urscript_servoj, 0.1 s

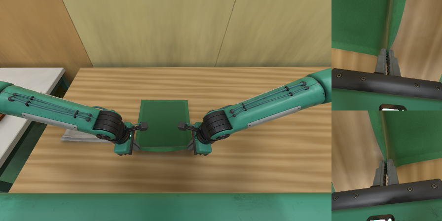R joints 96 38 -126 134 60 -50 14, 383 -105 859, 8 25 -96, 100 -1 8, 4. L joints 92 44 -122 134 61 -53 7, 384 124 858, 8 -25 -97, -100 0 -8, 4. Torso joints 651. Base. Head 0 52. Camera 130 0 1435, 61 0 -79, 0 -100 0
servoj([1.6731, 0.6652, -2.2047, 2.3309, 1.0512, -0.8779, 0.2410]) # right
rq_move(245) # right
servoj([1.6002, 0.7643, -2.1329, 2.3381, 1.0666, -0.9325, 0.1238]) # left
rq_move(246) # left
set_torso([0.651])
set_base([0.000, 0.000, 0.0000])
set_head([-0.0014, 0.9074])

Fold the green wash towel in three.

servoj([1.7049, 0.6735, -2.1668, 2.2104, 1.4155, -0.8401, -0.0369]) # right
rq_move(248) # right
servoj([1.6592, 0.7458, -2.1171, 2.2164, 1.4179, -0.9015, -0.1093]) # left
rq_move(255) # left
set_base([0.000, 0.000, 0.0001])
set_head([-0.0030, 0.9074])
